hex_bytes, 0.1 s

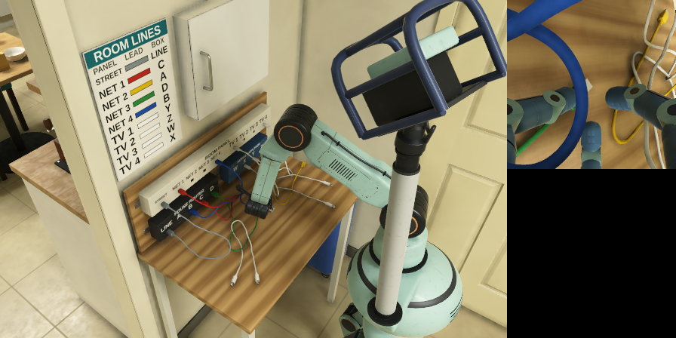R 22 1155 1183, 5 64 76, 91 -35 23, 28, tips 0 -22 146, 19 11 146, -20 11 147. Base. Camera 1200, 0 64 76, 100 1 0

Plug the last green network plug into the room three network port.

7F27E684D800800800CD6800800800800800800800800800800800800
